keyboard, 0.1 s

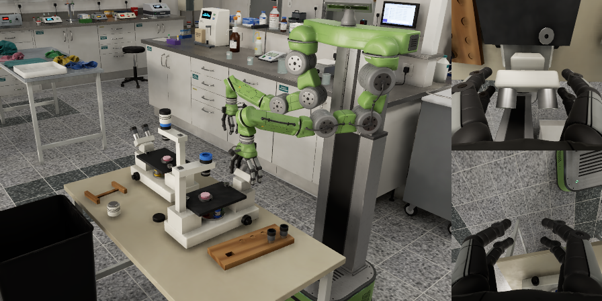R 41 815 2204, 0 100 0, 45 0 -89, 50, tips 19 -33 147, 18 33 146, -18 33 146, -18 -33 146. L 94 797 1615, 0 100 0, -62 0 79, 116, tips 18 66 147, 18 -66 146, -18 -66 147, -18 66 146. Base. Camera 976, 1 39 92, 100 -2 0

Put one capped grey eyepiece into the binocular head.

L> r7 x1
